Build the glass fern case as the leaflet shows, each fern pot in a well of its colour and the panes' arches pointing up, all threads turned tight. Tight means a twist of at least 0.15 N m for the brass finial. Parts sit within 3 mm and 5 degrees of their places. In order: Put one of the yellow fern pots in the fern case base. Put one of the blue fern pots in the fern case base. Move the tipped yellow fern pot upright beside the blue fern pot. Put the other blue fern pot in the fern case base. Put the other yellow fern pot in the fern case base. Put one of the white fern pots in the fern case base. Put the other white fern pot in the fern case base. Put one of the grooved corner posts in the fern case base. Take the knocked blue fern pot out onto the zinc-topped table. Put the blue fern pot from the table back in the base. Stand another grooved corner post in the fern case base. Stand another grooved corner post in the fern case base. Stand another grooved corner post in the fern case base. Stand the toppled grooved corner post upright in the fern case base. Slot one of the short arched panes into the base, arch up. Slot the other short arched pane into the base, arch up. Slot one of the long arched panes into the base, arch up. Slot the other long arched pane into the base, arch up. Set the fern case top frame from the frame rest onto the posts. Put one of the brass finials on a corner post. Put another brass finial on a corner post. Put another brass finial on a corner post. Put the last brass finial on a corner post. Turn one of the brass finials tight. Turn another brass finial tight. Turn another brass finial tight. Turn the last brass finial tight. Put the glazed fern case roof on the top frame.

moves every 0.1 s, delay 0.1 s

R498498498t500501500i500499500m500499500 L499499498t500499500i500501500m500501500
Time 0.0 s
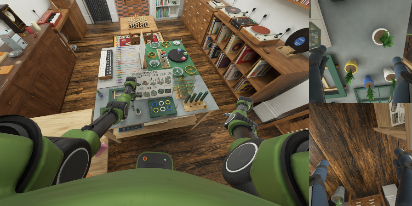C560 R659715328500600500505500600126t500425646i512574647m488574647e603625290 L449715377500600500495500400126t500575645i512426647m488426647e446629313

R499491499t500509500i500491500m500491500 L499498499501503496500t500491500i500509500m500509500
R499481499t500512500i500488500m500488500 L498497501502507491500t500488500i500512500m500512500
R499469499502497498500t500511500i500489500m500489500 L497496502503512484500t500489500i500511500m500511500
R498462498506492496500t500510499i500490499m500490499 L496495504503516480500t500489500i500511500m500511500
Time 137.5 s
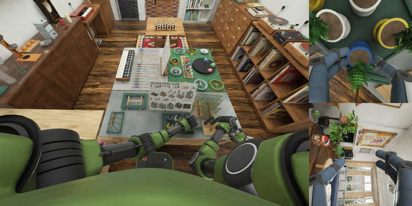C559 R656674268571489430507403523060t500461646i512538646m488538646e558656248 L568720322497600501573502569040t500528645i512471647m488472646e483644270

R500500507507500500500t500504500i500496500m500496500 Lt500493499i500507498m500506499
R501500516514500499500t500512500i500488500m500488500 Lt500498500i500503500m500502500
R501499528524500498500t500512500m500488500 Lt500501500i500499500m500499500
R502500536531501497500t500503499i500498500m500498500 Lt500502500i500498500m500498500
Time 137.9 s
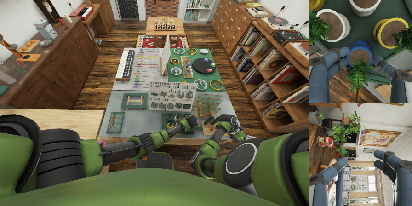C559 R656675271571495430507401514048t500467646i512532647m488532647e559655249 L568720322497600501573502569041t500529645i512471647m488471646e483644270

R502500543537501496500t500507498i500495499m500495499 Lt500503500i500497500m500497500
R503500546541501496500t500502500i500499500m500499500 L499498499t500504500i500496500m500496500
R503501548543500496500t500507499i500495499m500495499 L499489499t500506500i500495500m500495500
R503501548544500496500t500508498i500494499m500494499 L499479499
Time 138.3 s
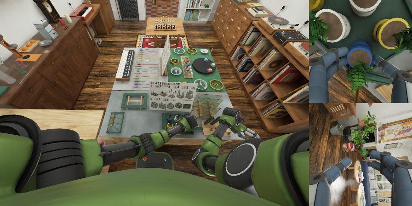C559 R657676285570521432502404473037t500474645i512527646m488527646e562655252 L568720322497600501573502569048t500532645i512467647m488468646e483644269

R503502548543500496500t500501500i500499500m500499500 L498465499m500497500
R503502548543500496500t500497501m500500501 L498453499
R503503548544499496500i500502501 L496442500500499500500
R503504548544499495500t500497501 L491436501499498501500
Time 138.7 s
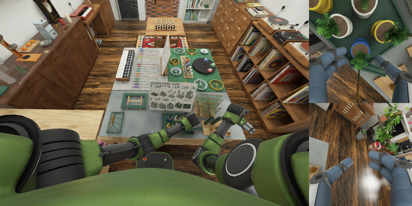C559 R659677302572548449498428430032t500476645i512525646m488525646e563655254 L568709322497600501573501569055t500536645i512464647m488465646e481645268

R503507547544500495500 L479437502498495501500
R503509546543500496500 L467442504497491502500
R502512544541500496500 L452455506497487502500
R502515539537499496500 L441467508496484503500
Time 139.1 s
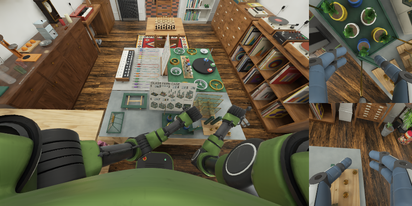C559 R660680319574563477495471405035t500474646i512525647m488525647e561655252 L561689323497600499568503573055t500536645i512464647m488464646e478646268

R501520526527499497500 L433482509495482504500
R500522514 L430492510495481504500
R499517504506500499500 L429501510495481504500
R499509500502500499500 L429506510495481503500
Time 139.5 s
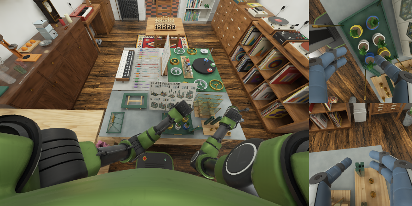C559 R661687329576565496495499400035t500474646i512525647m488525647e560655250 L540682326494600493552509585055t500536645i512464647m488464646e469650266

R499502499 L430511510495481504500
L430514509495481503500
L431517509495482504500
L431519509495482503500
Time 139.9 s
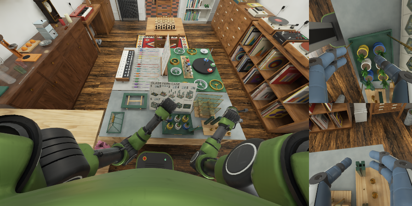C559 R661688329576565496495500400035t500474646i512525647m488525647e559655249 L517686330494599486532516593055t500536645i512464647m488464646e458653263

L432521509495482504500
L433523509496482503500
L434524509496482504500
L434525509496482503500
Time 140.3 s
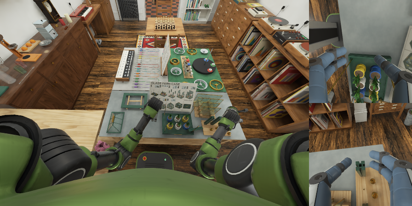C559 R661688329576565496495500400035t500474646i512525647m488525647e560655249 L498692332494598479514522597055t500536645i512464647m488464646e450655258

L435527509496483503500
L435529508496483503500
L437532508496483503500
L439534508496484503500
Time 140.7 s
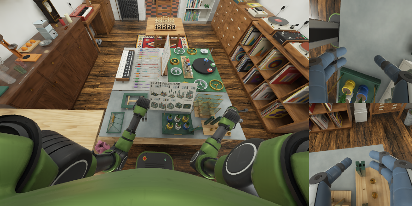C559 R661688329576565496495500400035t500474646i512525647m488525647e560655249 L474702336497596472491527596055t500536645i512464647m488464646e446656255

L444536507497485503500
L451537506497487503500
L464534504498491503500
L477529503499494502500
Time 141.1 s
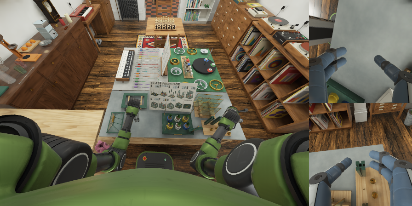C559 R661688329576565496495500400035t500474646i512525647m488525647e560655249 L457713338499595468476531592055t500536645i512464647m488464646e444656255

L488519501
hold
hold
hold
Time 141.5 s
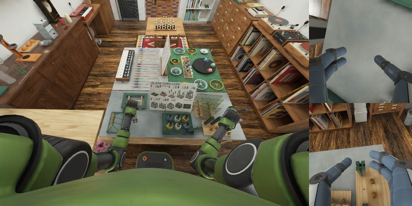C559 R661688329576565496495500400035t500474646i512525647m488525647e560655249 L452721339499594467470532590055t500536645i512464647m488464646e444655256

hold
R498506500
R498513501
R497520501
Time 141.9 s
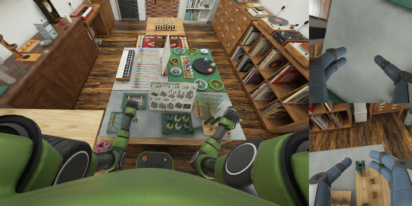C559 R661689329576565496495500400035t500474646i512525647m488525647e560655249 L451721339499594467470531590055t500536645i512464647m488464646e444655256

R498522500
R499521499
R499517499
R499511499
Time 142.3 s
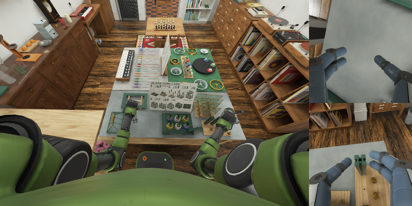C559 R661696329576565496495500400035t500474646i512525647m488525647e560655249 L451721339499594467470531590055t500536645i512464647m488464646e444656256

R499505499
hold
hold
Rt500504500i500496500m500496500
Rt500512500i500488500m500488500
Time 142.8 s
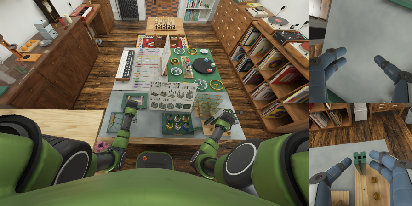C559 R661699329576565496495500400035t500474646i512525647m488525647e560655249 L452721339499594467470531590055t500536645i512464647m488464646e444656256

Rt500512500i500488500m500488500
Rt500502500i500499500m500498500
Rt500505497i500497498m500496498
Rt500511494i500493496m500492496
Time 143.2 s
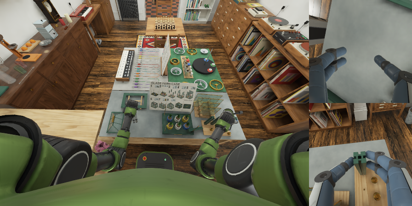C559 R661698329576565496495500400020t500481646i512518647m488518647e560655249 L452721339499594467470531590055t500536645i512464647m488464646e444655256

Rt500515494i500489496m500489496
Rt500513495
Rm500489496
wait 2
R500490499
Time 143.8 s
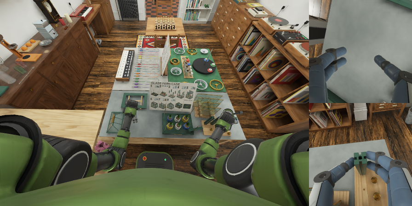C559 R661699329576565496495500400017t500483644i512517646m488517646e560655249 L451721339499594467470531590055t500536645i512464647m488464646e444656256

R499479499
R499464499
R496452500500498499500
R490442501500495499500
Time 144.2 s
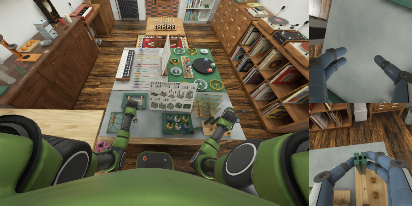C559 R660692329576565496495500400017t500484644i512517646m488517646e559655249 L451721339499594467470531590055t500536645i512464647m488464646e444656256

R482436503500491500500
R473436506500485500500
R464438509500480500500
R456445511499475499500
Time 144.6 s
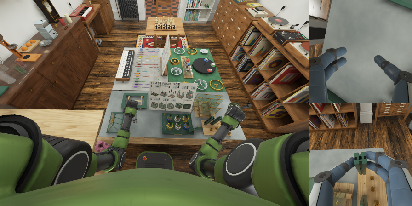C559 R655672331576564505507500400017t500484644i512517646m488517646e558656248 L451721339499594467470531590055t500536645i512464647m488464646e444655256

R450450512499472499500
R445457514500469500500
R442462515500467500500
R441467516500466500500
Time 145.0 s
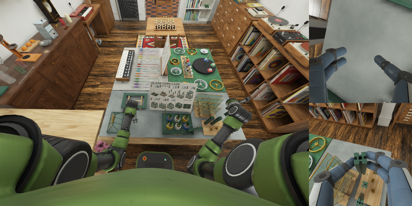C559 R638655336571564529538499407017t500484644i512517646m488517646e555656244 L452721339499594467470531590055t500536645i512464647m488464646e444656256

R441471516500466500500
R441475516500466500500
R440479516500466500500
R440483516499465500500
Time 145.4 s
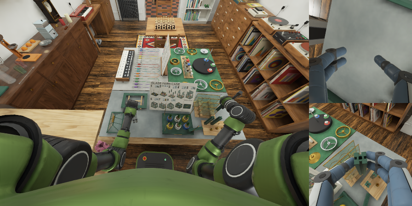C559 R618646342556564553570499428017t500484644i512517646m488517646e554656243 L452721339499594467470531590055t500536645i512464647m488464646e444655256

R440486517499465500500
R441490517499465500500
R442494517500466500500
R445502516500467501500
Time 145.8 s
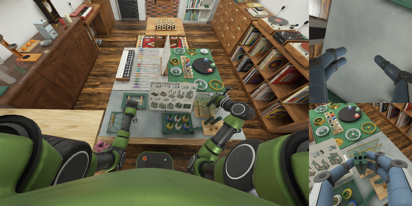C559 R601642347535564568590497456017t500484644i512517646m488517646e555656245 L452721339499594467470531590055t500536645i512464647m488464646e444655256

R450510515500471501500
R464518511500478501500
R477521506500487500500
R490517502500494500500
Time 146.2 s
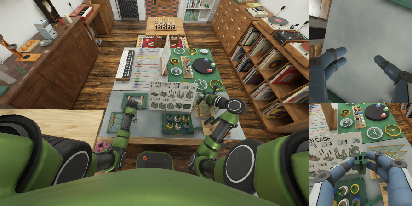C559 R583644353511564576599497489017t500484644i512517646m488517646e557656247 L452721339499594467470531590055t500536645i512464647m488464646e444656256

hold
R499502499
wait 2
R499500495499499500500
R499500491499498500500t500511496i500489496m500488495
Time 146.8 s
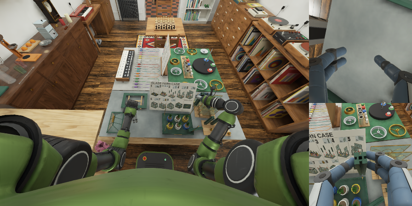C559 R581649354507564577600497494017t500484644i512517646m488517646e556656246 L452721339499594467470531590055t500536645i512464647m488464646e444656256

R498501487
R498501486500498500500
hold
R499502494
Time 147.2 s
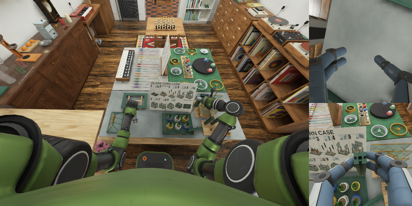C559 R581649351505565576600497496017t500483644i512517646m488517646e555656244 L452721339499594467470531590055t500536645i512464647m488464646e444656256

R500503498
R500504499
R500505499
R500505499
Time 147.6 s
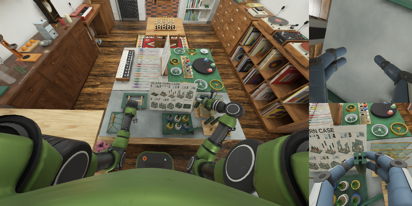C559 R580650349504565576600497496017t500483644i512517646m488517646e554656243 L452721339499594467470531590055t500536645i512464647m488464646e444655256

hold
R499501498
hold
hold
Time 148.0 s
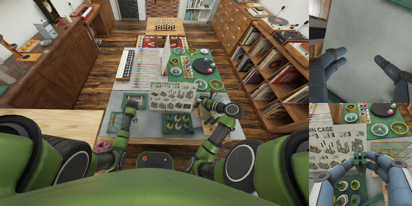C559 R581652350504565576600497496017t500483644i512517646m488517646e554656243 L452721339499594467470531590055t500536645i512464647m488464646e444655256

hold
R500510499
R500522499
R500540498
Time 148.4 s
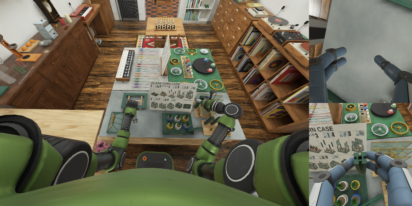C559 R580653349504565576600497496017t500483644i512517646m488517646e553656242 L452721339499594467470531590055t500536645i512464647m488464646e444655256

R499551498
R499562498
R499566498
R499565498
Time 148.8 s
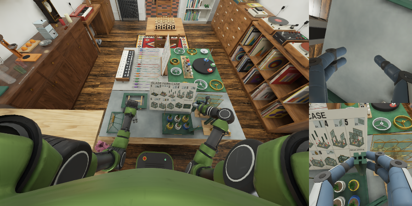C559 R580671350504565576600497497017t500483644i512517646m488517646e550656237 L452721339499594467470531590055t500536645i512464647m488464646e444656256

R499559498
R499547498
R499535498
R499523499499500500500
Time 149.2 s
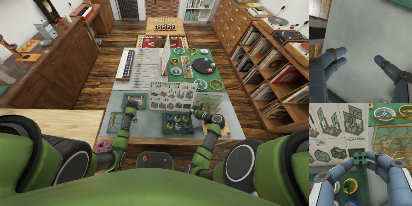C559 R580690349504564576600497496017t500483644i512517646m488517646e548655234 L451721339499594467470531590055t500536645i512464647m488464646e444655256

R499516499
hold
R499503498
hold
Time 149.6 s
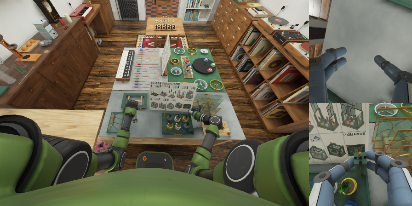C559 R580695350504565576600497497017t500483644i512517646m488517646e548655234 L452721339499594467470531590055t500536645i512464647m488464646e444655256

hold
Rt500508497i500492497m500492497
R499500499t500503499i500497499m500497499
Rt500499500i500501500m500501500
R499501499t500498500i500502500m500502500
R499500499t500497500i500503500m500503500
R499498499t500496500i500504500m500504500
R499490499t500494500i500505500m500505500
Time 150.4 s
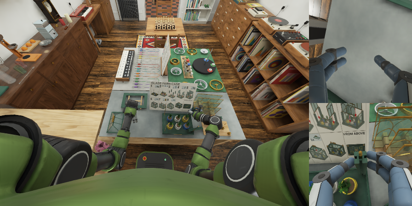C559 R580696350504565576600497497022t500481644i512520646m488520646e548655234 L452721339499594467470531590055t500536645i512464647m488464646e444655256

R501482500t500494501
R507473507501503500500
R516469516501508500500m500502501
R529472527501516500500
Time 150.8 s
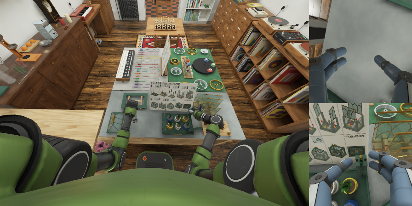C559 R581691350505565576600497496032t500475645i512524646m488524646e548655235 L452721339499594467470531590055t500536645i512464647m488464646e444655256

R541478535500523500500t500499500m500501500
R551484537500530500500
R556487533501535500500
R557489523501540500500
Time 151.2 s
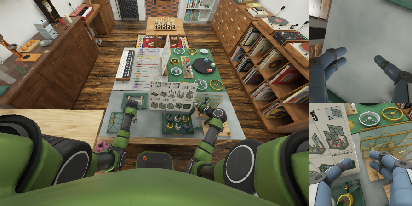C559 R593683360521565573596498474034t500474645i512525646m488525647e553656242 L452721339499594467470531590055t500536645i512464647m488464646e444655256

R557491512501544500500
R553493497501546500500
R549494484502547499500
R542497467502546499500
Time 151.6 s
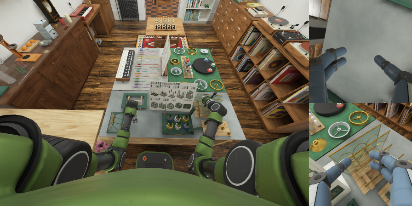C559 R613681366552566555574498432035t500473645i512525646m488525646e556656248 L452721339499594467470531590055t500536645i512464647m488464646e444656256

R536498455502545499500
R528500444502542499500
R521502438501538499500
R514506436501532499500
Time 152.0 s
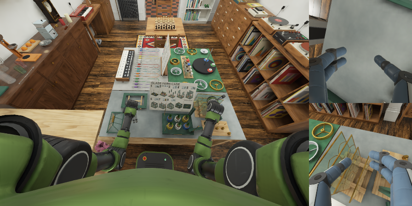C559 R626680353572565523531499405035t500473645i512525646m488525646e555656246 L452721339499594467470531590055t500536645i512464647m488464646e444656256

R509509440500526499500
R504516455500518499500
R502519472500511499500
R500516487
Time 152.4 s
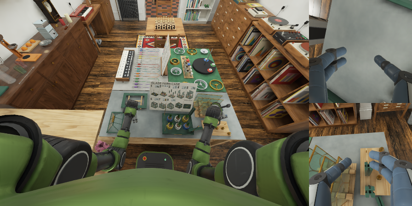C559 R630682335576565502502500400035t500473645i512525646m488525646e551656238 L452721339499594467470531590055t500536645i512464647m488464646e444655256

hold
hold
R500500498
hold
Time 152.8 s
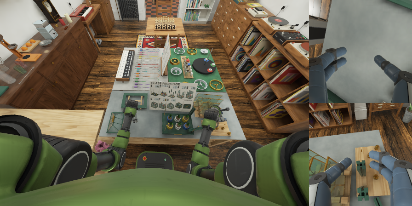C559 R631687331577564497495500400035t500473645i512525646m488525646e551656236 L452721339499594467470531590055t500536645i512464647m488464646e444655256

hold
hold
R500506500
R500514500
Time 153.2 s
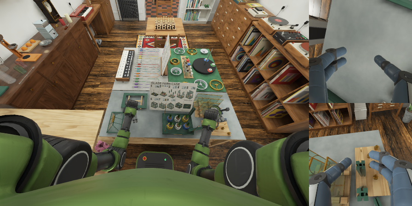C559 R631687330577564497495500400035t500473645i512525646m488525646e551656236 L452721339499594467470531590055t500536645i512464647m488464646e444655256

R500522500
R499525500
R499523500500500501500
R499519499
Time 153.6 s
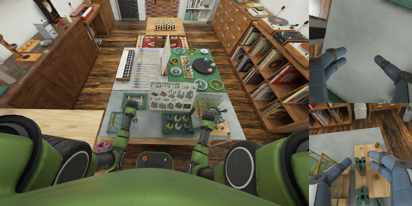C559 R631694331577564496495500400035t500473645i512525646m488525646e551656237 L452721339499594467470531590055t500536645i512464647m488464646e444655256

R499512499
R500506499500500500500
hold
hold
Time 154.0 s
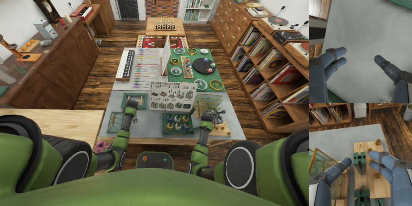C559 R631698331576565496495500400035t500473645i512525646m488525646e551656237 L452721339499594467470531590055t500536645i512464647m488464646e444655256

hold
Rt500508500i500493500m500492500
Rt500512500i500489500m500489500
Rt500512500i500489500m500489500
Rt500502500i500499500m500499500
Rt500505497i500497498m500497498
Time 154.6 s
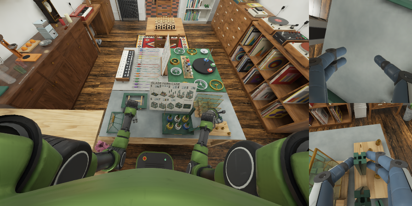C559 R631698331576565496495500400019t500482646i512518647m488518647e551656237 L452721339499594467470531590055t500536645i512464647m488464646e444655256

Rt500511495i500493497m500492497
Rt500514494i500490496m500489496
hold
Ri500489496m500489496
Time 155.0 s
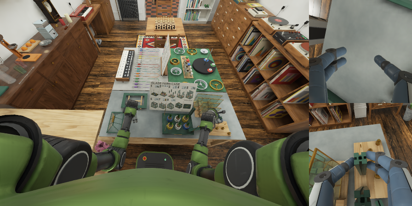C559 R631699331576565496495500400017t500484644i512517646m488518646e551656237 L452721339499594467470531590055t500536645i512464647m488464646e444656256

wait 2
R499490499
R499481499
R499466500
R498455502
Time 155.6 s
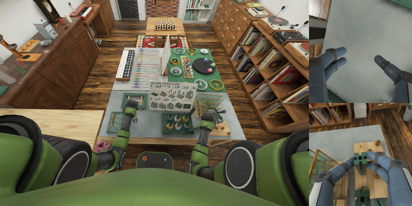C559 R631696331576564496495500400017t500483644i512517646m488517646e551656237 L452721339499594467470531590055t500536645i512464647m488464646e444656256

R495444507500498500500
R491439514500495500500
R486439522500492500500
R481442529500490500500
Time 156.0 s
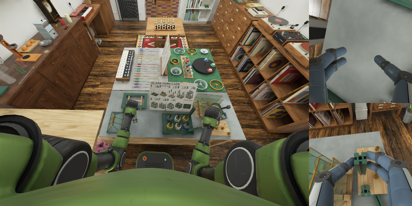C559 R630680333576565498497500400017t500483644i512517646m488517646e551656238 L452721339499594467470531590055t500536645i512464647m488464646e444655256

R475447534500488500500
R470452538500485500500
R465457539500483499500
R461461539500481499500
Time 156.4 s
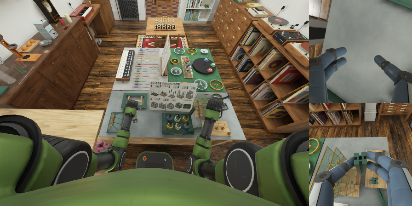C559 R622662344576565508510500401017t500483644i512517646m488517646e554656245 L452721339499594467470531590055t500536645i512464647m488464646e444655256

R456465538500479500500
R452469537500478500500
R448473534500476500500
R445476531500475500500
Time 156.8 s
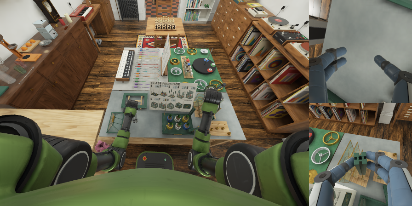C559 R608650357573564525533499406017t500483644i512517646m488517646e556655253 L452721339499594467470531590055t500536645i512464647m488464646e444656256

R442479526500474500500
R440481522500474500500
R437485517500474500500
R435487512500473500500
